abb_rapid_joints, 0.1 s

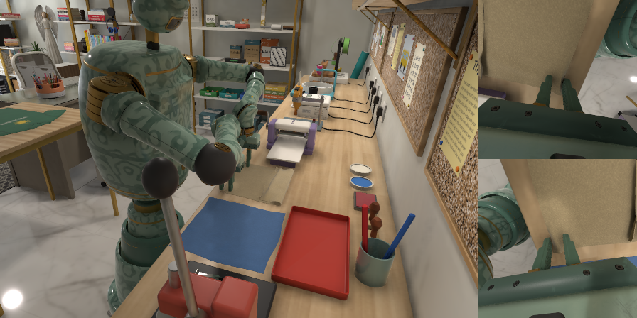R joints 80 20 -98 123 -146 106 167, 310 -36 863, 0 1 -100, 99 -11 0, 22. L joints 91 42 -109 131 96 -91 23, 336 154 863, 1 0 -100, -99 12 -1, 20. Torso joints 312. Base. Camera 523 -892 1393, -18 88 -44, 98 21 2
T_ROB_R: MoveAbsJ [80.0,20.2,-97.9,123.4,-145.9,106.1,167.4], vmax, fine, tool0;
T_ROB_R: g_MoveTo 21.7;
T_ROB_L: MoveAbsJ [91.1,42.2,-109.2,131.1,95.9,-90.7,22.7], vmax, fine, tool0;
T_ROB_L: g_MoveTo 20.3;
Set_torso [312.0];
Set_base [0.0,0.0,0.0];

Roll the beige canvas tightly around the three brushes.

T_ROB_R: MoveAbsJ [79.9,20.4,-97.8,122.4,-145.4,105.6,166.4], vmax, fine, tool0;
T_ROB_R: g_MoveTo 17.9;
T_ROB_L: MoveAbsJ [90.8,41.9,-109.0,129.6,96.6,-90.3,21.2], vmax, fine, tool0;
T_ROB_L: g_MoveTo 15.3;
Set_base [-0.1,0.0,0.0];
